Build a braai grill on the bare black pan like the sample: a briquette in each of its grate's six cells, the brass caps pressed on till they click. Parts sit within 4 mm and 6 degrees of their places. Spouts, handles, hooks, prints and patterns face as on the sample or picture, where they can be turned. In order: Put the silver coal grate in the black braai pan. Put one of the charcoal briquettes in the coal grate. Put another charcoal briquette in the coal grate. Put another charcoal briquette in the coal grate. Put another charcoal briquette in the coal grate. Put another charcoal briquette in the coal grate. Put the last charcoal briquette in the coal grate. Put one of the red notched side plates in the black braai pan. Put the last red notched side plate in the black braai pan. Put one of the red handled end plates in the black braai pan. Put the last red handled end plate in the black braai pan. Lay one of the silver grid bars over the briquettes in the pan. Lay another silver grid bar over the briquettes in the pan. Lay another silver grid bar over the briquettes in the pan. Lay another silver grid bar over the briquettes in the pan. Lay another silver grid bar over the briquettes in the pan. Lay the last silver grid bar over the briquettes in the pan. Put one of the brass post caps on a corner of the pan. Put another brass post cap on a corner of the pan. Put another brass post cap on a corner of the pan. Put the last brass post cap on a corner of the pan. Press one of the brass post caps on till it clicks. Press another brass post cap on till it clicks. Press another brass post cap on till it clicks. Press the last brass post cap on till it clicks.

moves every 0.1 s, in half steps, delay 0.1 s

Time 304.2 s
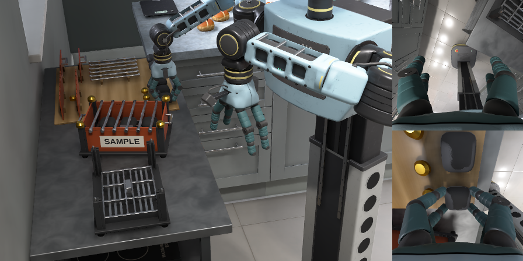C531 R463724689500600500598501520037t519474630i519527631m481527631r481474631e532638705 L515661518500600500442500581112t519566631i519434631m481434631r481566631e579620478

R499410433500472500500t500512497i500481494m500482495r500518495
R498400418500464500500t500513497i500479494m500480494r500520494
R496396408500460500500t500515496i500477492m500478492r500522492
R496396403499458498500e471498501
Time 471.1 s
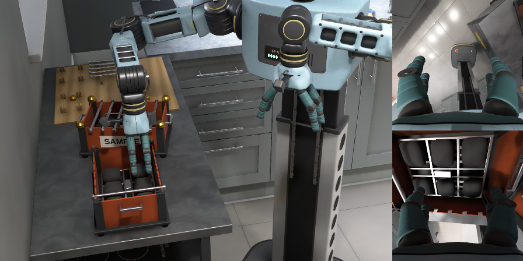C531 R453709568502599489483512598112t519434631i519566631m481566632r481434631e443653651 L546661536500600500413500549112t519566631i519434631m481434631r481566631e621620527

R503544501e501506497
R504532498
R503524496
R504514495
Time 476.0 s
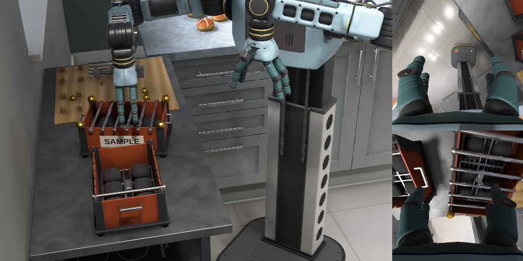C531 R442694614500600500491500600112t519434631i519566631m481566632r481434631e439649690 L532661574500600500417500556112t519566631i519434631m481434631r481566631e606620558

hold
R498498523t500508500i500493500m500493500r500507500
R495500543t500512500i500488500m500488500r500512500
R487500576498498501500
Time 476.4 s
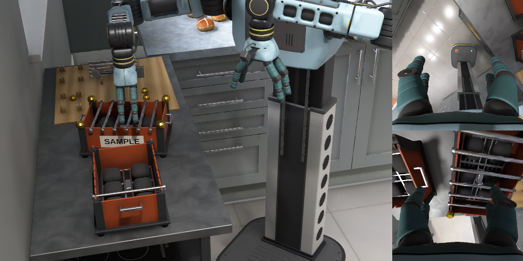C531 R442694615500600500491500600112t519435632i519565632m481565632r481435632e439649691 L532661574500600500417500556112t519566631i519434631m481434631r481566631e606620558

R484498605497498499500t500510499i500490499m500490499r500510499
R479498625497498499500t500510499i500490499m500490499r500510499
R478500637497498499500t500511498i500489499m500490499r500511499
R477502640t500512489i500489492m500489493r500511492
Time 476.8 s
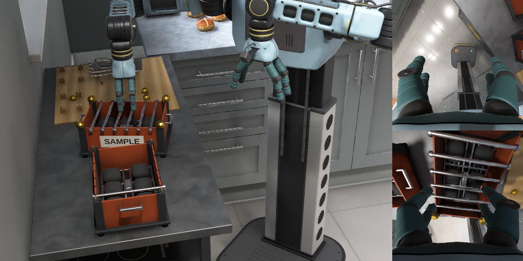C531 R439694633500600498490502599082t519452631i519550631m481549631r481450631e442644713 L532661574500600500417500556112t519566631i519434631m481434631r481566631e606620558

R477504640499496498500t500516484i500487486m500487486r500513486
R476508638t500515484i500484483m500484483r500516483
R478510637497496499500t500511488i500487486m500486485r500514486
R479514639t500509492i500490489m500490489r500510489e591450595
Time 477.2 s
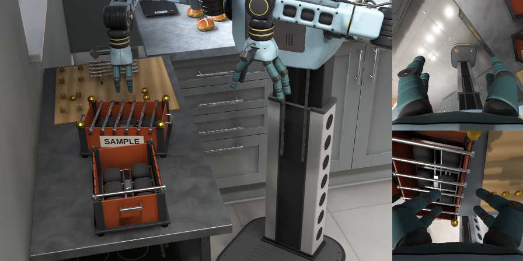C531 R435695653501600496489504599051t519468617i519536620m481536621r481464620e451637729 L532661574500600500417500556112t519566631i519434631m481434631r481566631e606620558

R479516639t500508496i500491493m500491493r500509493
R479518639498498501500t500510498i500492496m500492496r500508496
R478520637497498499500t500506499i500490498m500490498r500510498
R476522638t500505499i500494499m500494499r500506499
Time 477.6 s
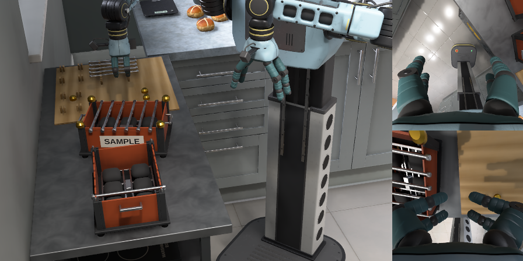C531 R430699678501600494487506599025t519481609i519522609m481522610r481478609e470627747 L532661574500600500417500556112t519566631i519434631m481434631r481566631e606620558

R475522636500498500500t500504500i500495500m500495500r500505500e575482538
R478522637500498500500t500501500i500499500m500499500r500501500e567492531
R478522637498496501500t500503498i500495497m500494497r500505497
R478522637t500501500i500497500m500497500r500503500
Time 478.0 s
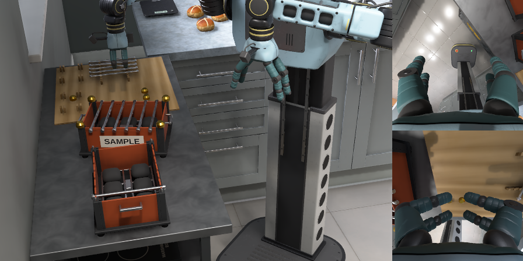C531 R426702698501600493486507599016t519485609i519517609m481517609r481483609e480625752 L532661574500600500417500556112t519566631i519434631m481434631r481566631e606620558

R478522637498496501500t500503498i500495497m500495497r500505497
R478522637t500506497i500491495m500492495r500509495
R478522637499498498500t500501500i500499500m500498500r500501500e521516510
R478522637497498499500t500498503i500502503m500502503r500498503e511524508
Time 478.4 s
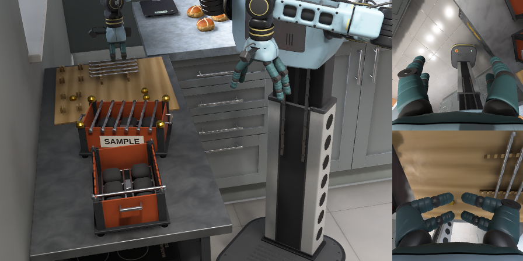C531 R421707724502600491484509598005t519489606i519510605m481510606r481490605e488626755 L532661574500600500417500556112t519566631i519434631m481434631r481566631e606620558

R480524636t500496503m500505504r500495504e504530507
R480524636498498501500
R479522634
R477522635500496500500
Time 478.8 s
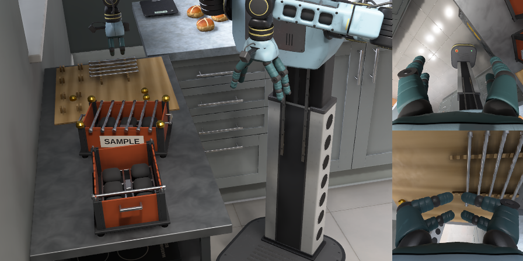C531 R417711747502599488483512598012t519486609i519514609m481514609r481486609e488631756 L532661574500600500417500556112t519566631i519434631m481434631r481566631e606620558

R476522633500496500500
R477522626
R480520611500498500500
R486522582
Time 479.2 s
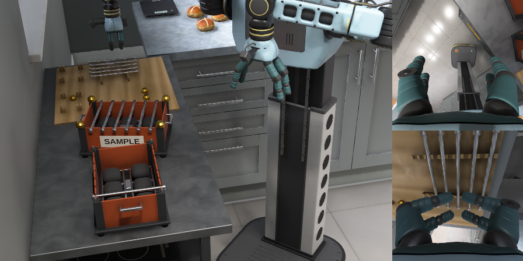C531 R413715769503599487482513597012t519485609i519514609m481514609r481486609e480638754 L532661574500600500417500556112t519566631i519434631m481434631r481566631e606620558

R492522549
R497516524
hold
hold
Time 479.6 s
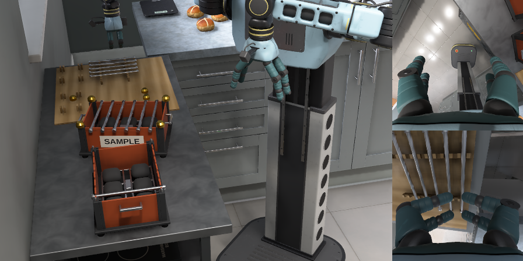C531 R411719777503599487481513597012t519485609i519514609m481514609r481486609e475642751 L532661574500600500417500556112t519566631i519434631m481434631r481566631e606620558

R500500500
hold
hold
hold
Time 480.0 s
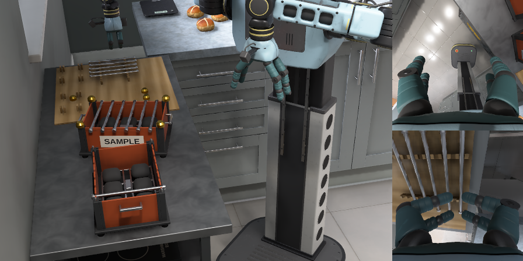C531 R411719778503599487481513597012t519485609i519514609m481514609r481486609e475642751 L532661574500600500417500556112t519566631i519434631m481434631r481566631e606620558

hold
hold
R504498498
hold
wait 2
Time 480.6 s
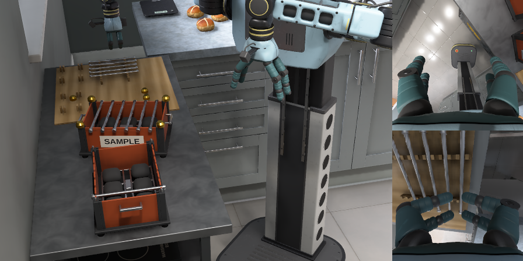C531 R411719777503599488481513597012t519485609i519514609m481514609r481486609e475642751 L532661574500600500417500556112t519566631i519434631m481434631r481566631e606620558

R496510497
R489522497
R489534497
R493542499
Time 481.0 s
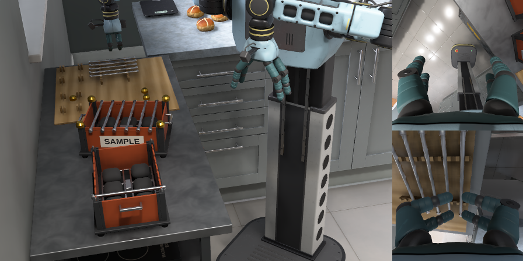C531 R410721777503599487481513597012t519485609i519514609m481514609r481486609e474643750 L532661574500600500417500556112t519566631i519434631m481434631r481566631e606620558

R498546501
R503546501
R504542500
R504534500
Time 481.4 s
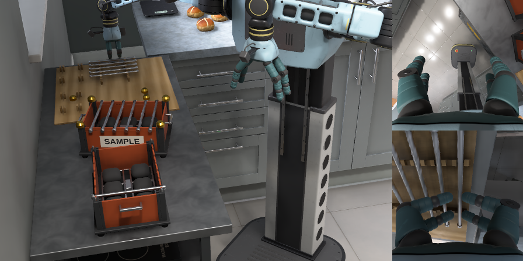C531 R409729777503599487481513597012t519485609i519514609m481514609r481486609e470648748 L532661574500600500417500556112t519566631i519434631m481434631r481566631e606620558

R502522499
hold
R502502499
hold
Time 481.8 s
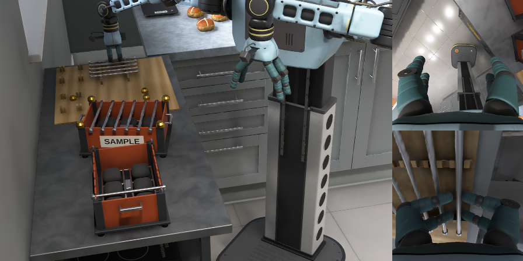C531 R409733777503599487481513597012t519485609i519514609m481514609r481486609e469651747 L532661574500600500417500556112t519566631i519434631m481434631r481566631e606620558

hold
Rt500505500i500495500m500495500r500505500
hold
Rt500505500i500495500m500495500r500505500
Rt500505500i500501500m500501500r500505500
Rt500502498i500496497m500497497r500503498
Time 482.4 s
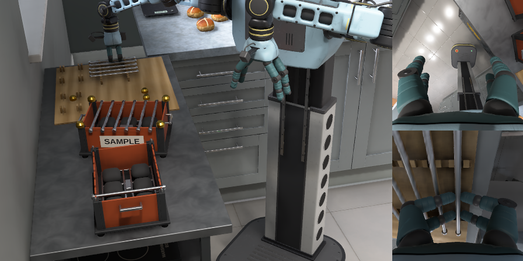C531 R409733777503599488481513597005t519490609i519511610m481511610r481490609e469651746 L532661574500600500417500556112t519566631i519434631m481434631r481566631e606620558

Rt500506495i500489492m500489492r500509493
Rt500509491i500482485m500483486r500514487
Rt500510491i500482484m500482485r500515486
R504494498i500483485m500484486
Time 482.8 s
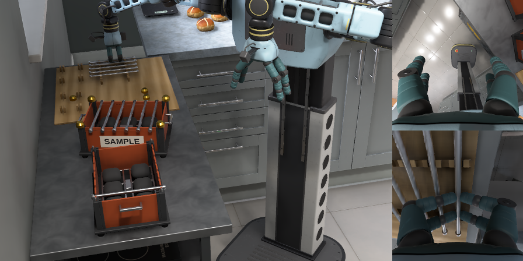C531 R409733777503599488481513597002t519492608i519510609m481510608r481492608e469651746 L532661574500600500417500556112t519566631i519434631m481434631r481566631e606620558

R504478495t500509493
R505460488
R510446466e542458530
R514438439e556442534
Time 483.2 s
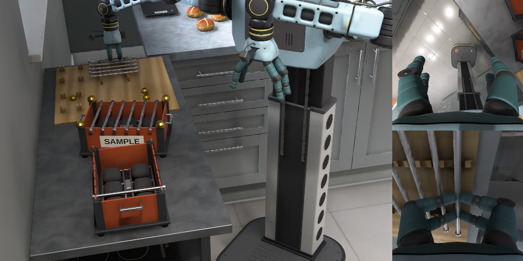C531 R409730776503599488481513597001t519492607i519509608m481509608r481492608e472647749 L532661574500600500417500556112t519566631i519434631m481434631r481566631e606620558

R519432409501500502500e563434535 Le498498501
R521428388e558432526
R524428375501500502500e552436518
R526428370e539446511
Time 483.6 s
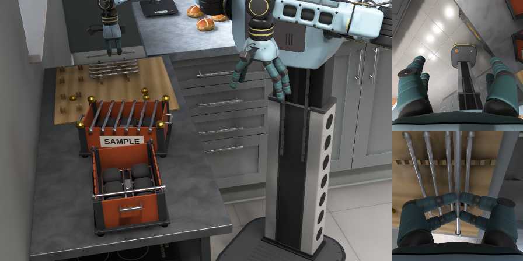C531 R412719761502599489481511598001t519492607i519509608m481509608r481492608e482635754 L532661574500600500417500556112t519566631i519434631m481434631r481566631e606620558

R526430370500500500500e532454506
R526434370500500500500
R527440367502500499500
R527446365
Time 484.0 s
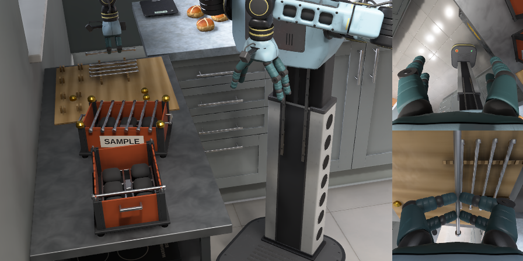C531 R415709742502599490481510598001t519492607i519509608m481509608r481492608e486629755 L532661574500600500417500556112t519566631i519434631m481434631r481566631e606619558

R527456360500500500500
R526466358500502500500
R528476358e469496489
R527486356500500500500e452502482
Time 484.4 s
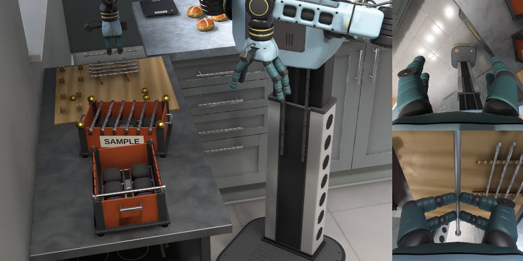C531 R419701719502600492481508598001t519492607i519509608m481509608r481492608e485624754 L532661574500600500417500556112t519566631i519434631m481434631r481566631e606619558

R527492356500500500500e442512478
R529496355
R529498355500500500500
R529498355501500502500
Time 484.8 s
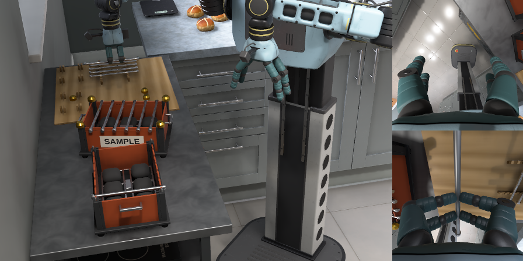C531 R423699696502600493482507598001t519492607i519509608m481509608r481492608e476625750 L532661574500600500417500556112t519566631i519434631m481434631r481566631e606619558

R529498355
R529498355
R529498355500500500500
R527498356
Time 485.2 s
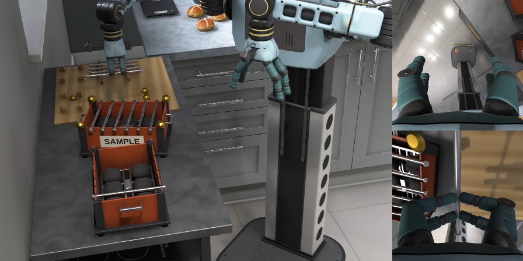C531 R428699668501600495482505598001t519492607i519509608m481509608r481492608e458632737 L532661574500600500417500556112t519566631i519434631m481434631r481566631e606619558

R528498358501502502500
R529496355
R530498357501500502500
R530498357
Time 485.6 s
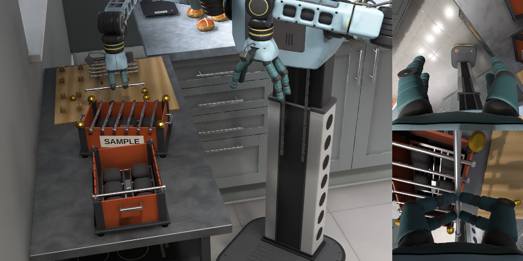C531 R432700647501600496482504598001t519492607i519509608m481509608r481492608e447640724 L532661574500600500417500556112t519566631i519434631m481434631r481566631e606619558

R530502357501500502500e461552358
R530504357
R529506355501500502500
R529508355501500502500
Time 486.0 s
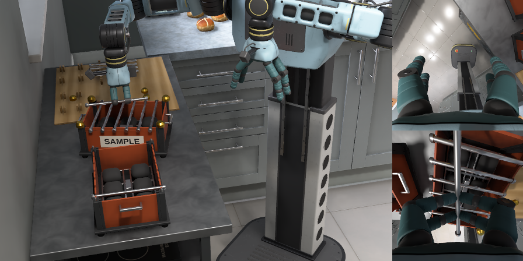C531 R437700620501600497482503598001t519492607i519509608m481509608r481492608e439651695 L532661574500600500417500556112t519566631i519434631m481434631r481566631e606619558

R528510358
R529512359501500502500
R527514360
R527514360
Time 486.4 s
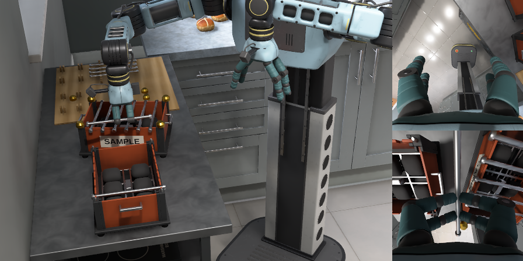C531 R440702599502600499482501598001t519492607i519509608m481509608r481492608e441654676 L532661574500600500417500556112t519566631i519434631m481434631r481566631e606619558

R526514370499500503500
R522516385500500504500
R514520418
R508524451499500503500t500508494
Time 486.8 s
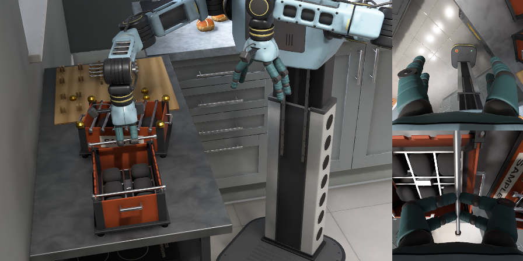C531 R445705577502600500483500598001t519492607i519509608m481509608r481492608e451654653 L532661574500600500417500556112t519566631i519434631m481434631r481566631e606619558

R502520479
hold
hold
hold
